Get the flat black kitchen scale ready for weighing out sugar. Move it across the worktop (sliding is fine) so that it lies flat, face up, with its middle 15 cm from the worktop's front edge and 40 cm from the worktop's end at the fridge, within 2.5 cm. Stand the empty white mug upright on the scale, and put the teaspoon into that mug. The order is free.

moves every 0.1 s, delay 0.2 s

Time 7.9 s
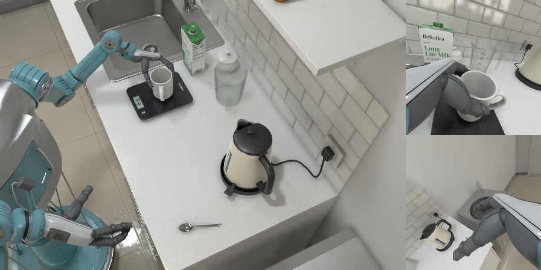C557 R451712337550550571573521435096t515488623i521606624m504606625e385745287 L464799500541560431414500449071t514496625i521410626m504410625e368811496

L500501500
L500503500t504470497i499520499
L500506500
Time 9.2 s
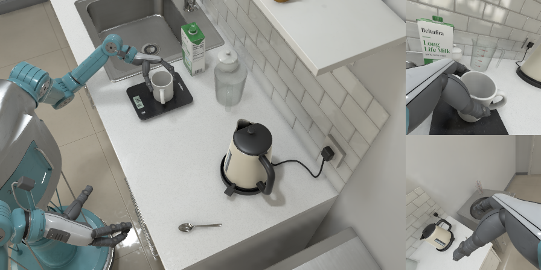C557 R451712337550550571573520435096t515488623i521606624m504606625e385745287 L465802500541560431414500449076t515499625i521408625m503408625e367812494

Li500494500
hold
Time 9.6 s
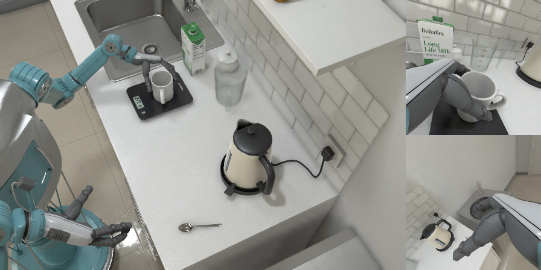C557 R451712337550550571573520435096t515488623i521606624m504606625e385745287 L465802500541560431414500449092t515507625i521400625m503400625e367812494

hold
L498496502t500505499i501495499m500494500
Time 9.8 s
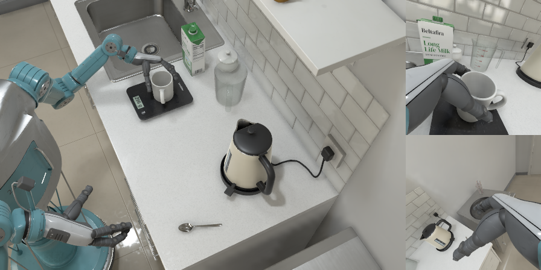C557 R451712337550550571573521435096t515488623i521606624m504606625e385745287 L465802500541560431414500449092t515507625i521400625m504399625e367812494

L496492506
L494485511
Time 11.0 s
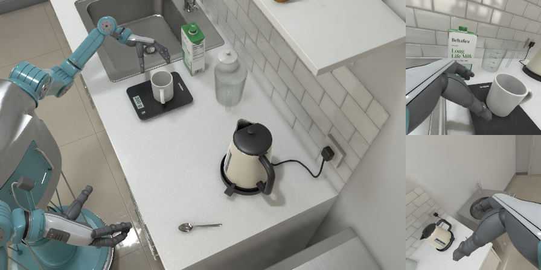C557 R451712337550550571573521435096t515488623i521606624m504606625e385745287 L456805523535563430410503457089t515503625i521401626m504398625e368805503

L498514509502502500500
hold
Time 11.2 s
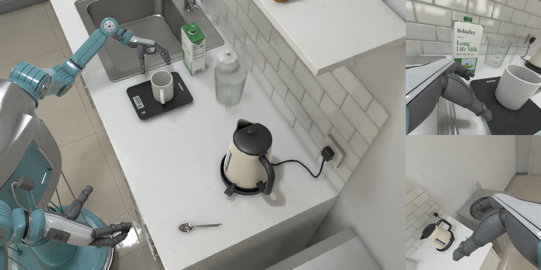C557 R451712337550550571573521435096t515488623i521606624m504606625e385745287 L456811527534564431408505460089t515504625i521400626m504399625e369805504

L500502501
L500500500500500500500
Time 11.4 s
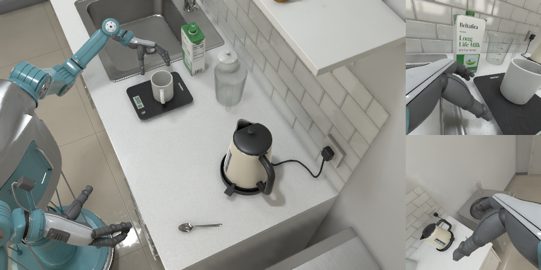C557 R451712337550550571573520435096t515488623i521606624m504606625e385745287 L455813528533564431408506461093t515507625i521399625m504399625e369804504

hold
L500500500
L501503499
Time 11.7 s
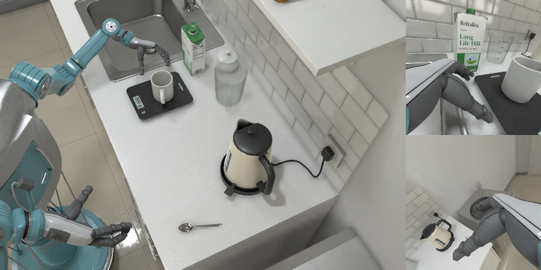C557 R451712337550550571573520435096t515488623i521606624m504606625e385745287 L455813528533564431408506461094t515508624i521399625m504399625e369804504

L502507498
L503511496
L505513493
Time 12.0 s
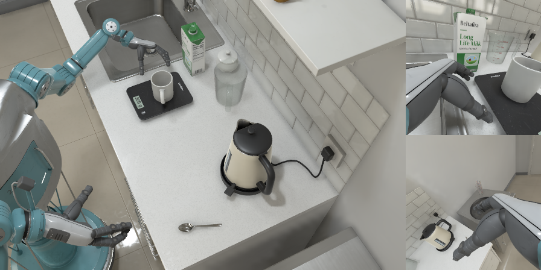C557 R451712337550550571573520435096t515488623i521606624m504606625e385745287 L455814528533564431408506461094t515508624i521399625m504399625e369805504

L506513489
L506510486500501500500
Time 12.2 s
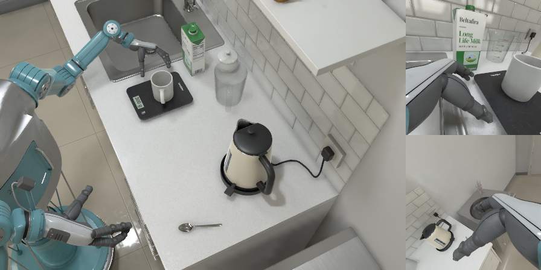C557 R451712337550550571573520435096t515488623i521606624m504606625e385745287 L456817527533564431408506461094t515508624i521399625m504399625e369806502

L507506483500503500500
L508504480500504500500
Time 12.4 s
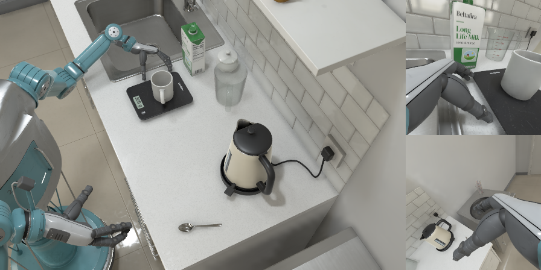C557 R451712337550550571573520435096t515488623i521606624m504606625e385745287 L458819525533564431408506461094t515508624i522399625m504399625e369807501

L510503474499505500500
L510502472499505501500t504499501i498502501
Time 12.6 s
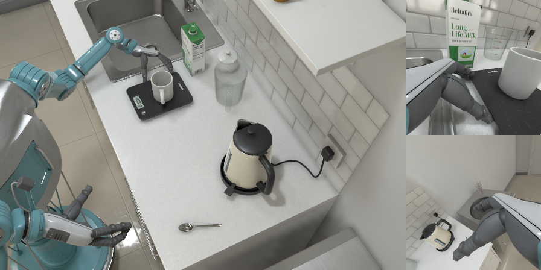C557 R450712337550550571573520435096t515488623i521606624m504606625e385745287 L459820522532564431407507463096t512509624i523397625m503399625e370808500

L508502473500505501500t504498501i497503501
L507502474500505501500t505498500m502500500
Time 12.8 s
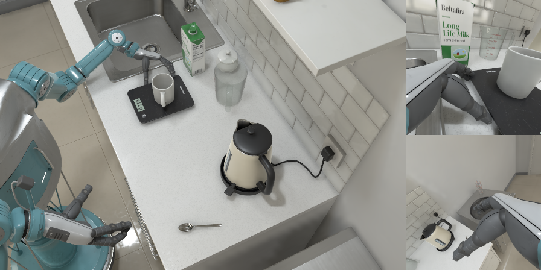C557 R451712337550550571573520435096t515488623i521606624m504606625e385745287 L461820517530564429406507466096t512509624i523397625m503399625e371809498

L507502473499506501500i497504501
L507502472499506501500
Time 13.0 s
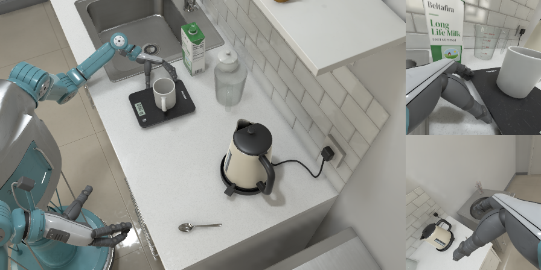C557 R450712337550550571573520435096t515488623i521606624m504606625e385745287 L462820512528564429405507469095t514508624i523397625m503398625e371810497

L507501472500506502500t503500500i496505501e506505493
L506501472500506502500i496506502
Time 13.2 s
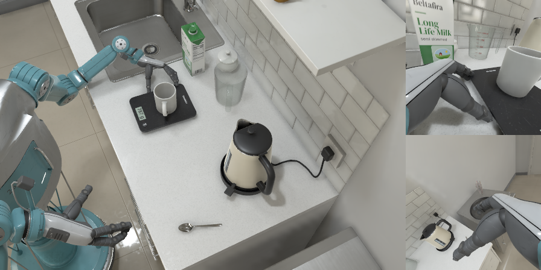C557 R451712337550550571573520435096t515488623i521606624m504606625e385745287 L463820508526564428404507472095t515507624i523396625m503398625e371810496

L505502472499505501500m503501501
L504502473499505501500t502500501i496507502
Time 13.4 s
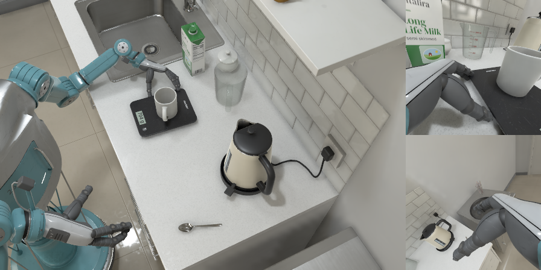C557 R451712337550550571573520435096t515488623i521606624m504606625e385745287 L465820501522565427403507476095t516507624i522396625m503398625e373812494

L503502472
L502502472500503501500m503501500
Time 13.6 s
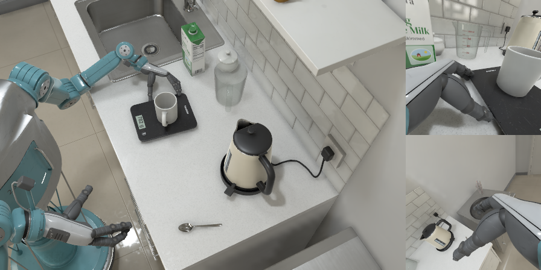C557 R451712337550550571573520435096t515488623i521606624m504606625e385745287 L466820497521564426403507478095t516507624i522397625m503398625e373812493

L500502472i495506501
L499502472t500499500i497502500
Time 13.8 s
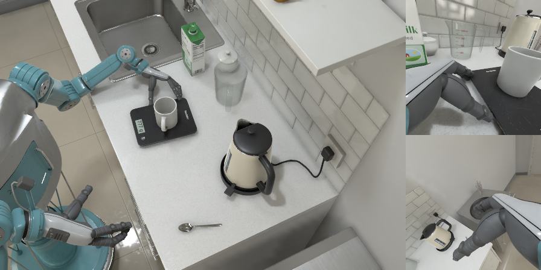C557 R451712337550550571573520435096t515488623i521606624m504606625e385745287 L467820491519564426402507481094t516508624i522398626m503399626e373814491

L499502471t500495501i498502500m501501500
L499502471t499491502i499505501m501502500
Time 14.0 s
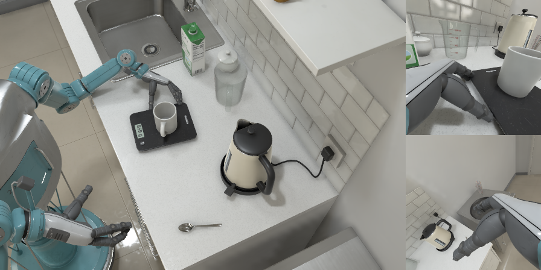C557 R451712337550550571573520435096t515488623i521606624m504606625e385745287 L467820485519564426402508482094t516508624i522398626m503400626e372815489

L499502472t500494501i499504501m501502500
L499502472t501498500m501501500
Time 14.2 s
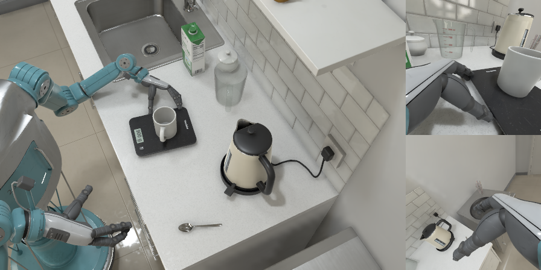C557 R451712337550550571573520435096t515488623i521606624m504606625e385745287 L467820481519564426402507482094t515507624i522397625m503399625e371815487

L499502472t501502500i499502501
L499502472
